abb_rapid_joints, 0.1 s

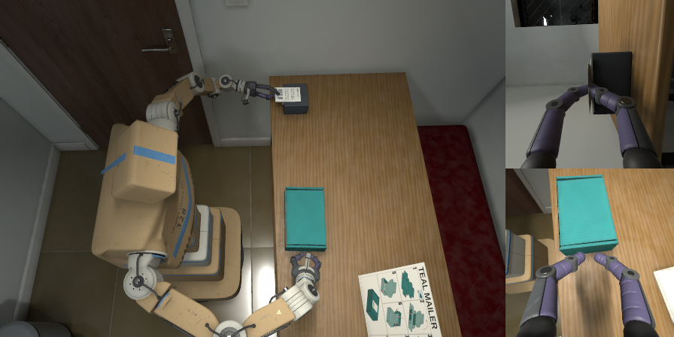R joints 94 35 -93 71 -56 28 145, 529 -162 154, 14 63 -76, 98 -19 2, 13, tips 0 -15 146, 0 14 147. L joints 16 60 -75 39 72 31 109, 443 574 78, 96 -27 0, 0 0 -100, 0, tips 0 4 145, 0 -6 146. Torso joints 455. Base. Camera 374 -397 1501, -2 39 -92, 100 0 -3
T_ROB_R: MoveAbsJ [94.4,35.1,-93.1,70.7,-56.1,27.9,144.9], vmax, fine, tool0;
T_ROB_R: g_MoveTo 12.6;
T_ROB_R: Set_thumb [0.0,-14.9,146.0];
T_ROB_R: Set_index [0.0,14.2,146.7];
T_ROB_L: MoveAbsJ [16.5,60.3,-75.3,38.9,72.0,30.9,109.4], vmax, fine, tool0;
T_ROB_L: g_MoveTo 0.0;
T_ROB_L: Set_thumb [0.0,4.5,144.8];
T_ROB_L: Set_index [0.0,-5.7,145.9];
Set_torso [455.0];
Set_base [0.0,0.0,0.0];

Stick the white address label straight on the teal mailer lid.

T_ROB_R: MoveAbsJ [94.3,35.1,-93.2,70.6,-56.0,27.9,144.8], vmax, fine, tool0;
T_ROB_R: g_MoveTo 12.7;
T_ROB_R: Set_index [0.0,14.7,147.0];
T_ROB_L: MoveAbsJ [9.4,69.3,-72.9,54.3,72.6,26.8,103.8], vmax, fine, tool0;
T_ROB_L: g_MoveTo 0.1;
T_ROB_L: Set_thumb [0.0,-20.3,128.5];
T_ROB_L: Set_index [0.0,31.2,119.0];
Set_base [-0.3,0.0,0.0];
